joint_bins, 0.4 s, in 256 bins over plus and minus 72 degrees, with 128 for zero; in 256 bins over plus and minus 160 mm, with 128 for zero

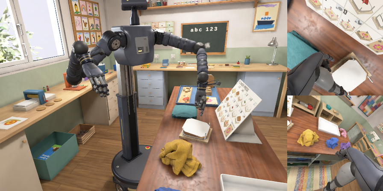R joints -23 47 56 123 67 -92 -4, 344 -504 371, 0 0 -100, 100 0 0, 96, tips 15 -12 123, 21 106 124, 4 106 125, -13 107 122, -28 104 102. L joints 71 34 -109 84 81 -43 158, 544 96 121, 24 -78 -58, 15 -56 81, 67, tips 15 10 124, 16 -102 125, 6 -43 74, -10 -40 66, -21 -39 59. Torso joints 876. Base. Camera 1084 -907 629, -69 64 -34, 69 72 -5

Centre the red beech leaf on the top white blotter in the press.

128 128 128 128 128 128 128 255 128 128 128 128 128 128 128 128 128 128 128 128 128 128 128 130 127 123 133 111 128 120 104 127 116 119 127 137 120 128 128 128 128 128 128 128 128 128 128 128 128 128
